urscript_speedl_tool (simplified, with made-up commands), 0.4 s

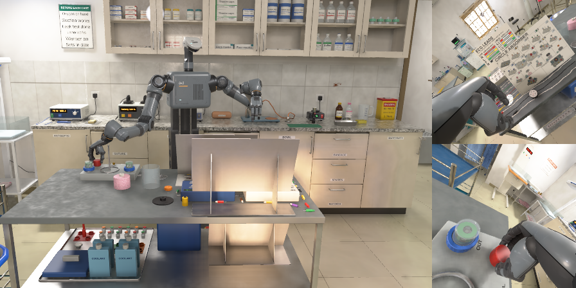R -659 584 1948, 0 100 0, -95 0 31, 31, tips 14 23 123, 26 71 125, 6 69 124, -14 43 57. L 232 365 2145, 0 100 -1, -1 1 100, 12, tips 17 -27 123, 25 -66 125, 6 -44 75, -13 -40 67. Base. Camera 656, 0 24 97, 100 -2 0

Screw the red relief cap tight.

right: speedl(in_tool([0.000, -0.001, -0.002, 0.01, 0.00, 0.29]), a=5)
right: rq_move(213)
right: set_thumb([0.000, 0.000, 0.000])
right: set_index([0.000, 0.000, 0.000])
right: set_middle([0.000, 0.000, 0.000])
right: set_ring([0.000, 0.000, 0.000])
left: speedl(in_tool([0.000, 0.000, 0.000, 0.00, 0.00, 0.00]), a=5)
left: rq_move(223)
left: set_thumb([0.000, 0.000, 0.000])
left: set_index([0.000, 0.000, 0.000])
left: set_middle([0.000, 0.000, 0.000])
left: set_ring([0.000, 0.000, 0.000])
set_base([0.000, 0.000, 0.000])
